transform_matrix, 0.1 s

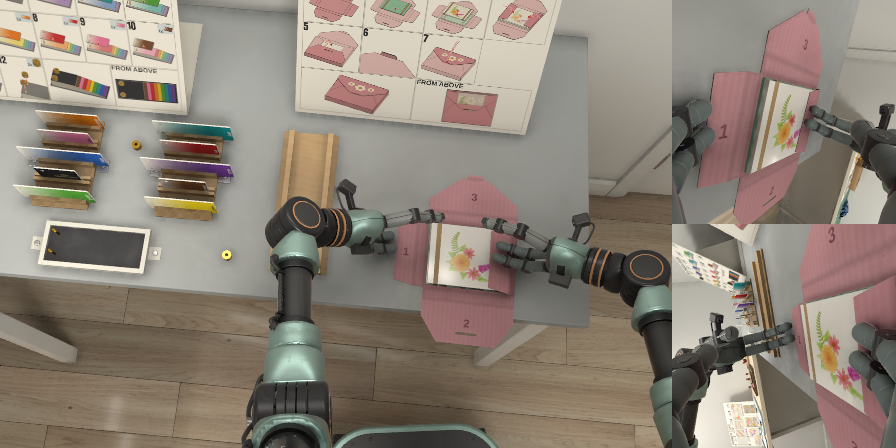R 489 -97 77, 41 84 -36, -15 -33 -93, 101, tips 0 -60 145, 12 58 147, -12 58 147. L 515 41 63, 12 -81 -58, 8 -57 82, 103, tips 0 60 145, 12 -61 146, -12 -61 147. Base. Camera 141 188 1308, 30 -2 -95, -4 -100 0
right matrix: 0.897 -0.154 0.414 0.489 -0.442 -0.326 0.836 -0.097 0.006 -0.933 -0.360 0.077; gripper: 0.101; thumb: 0.000 -0.060 0.145; index: 0.012 0.058 0.147; middle: -0.012 0.058 0.147
left matrix: 0.989 0.082 0.125 0.515 0.149 -0.574 -0.806 0.041 0.005 0.815 -0.579 0.063; gripper: 0.103; thumb: 0.000 0.060 0.145; index: 0.012 -0.061 0.146; middle: -0.012 -0.061 0.147
base: 0.000 0.000 0.000

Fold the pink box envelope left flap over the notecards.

right matrix: 0.896 -0.154 0.416 0.489 -0.443 -0.324 0.836 -0.098 0.006 -0.933 -0.359 0.074; gripper: 0.106; index: 0.012 0.064 0.146; middle: -0.012 0.064 0.145
left matrix: 0.989 0.086 0.124 0.514 0.151 -0.567 -0.810 0.039 0.000 0.819 -0.574 0.063; gripper: 0.102; thumb: 0.000 0.059 0.146; index: 0.012 -0.059 0.146
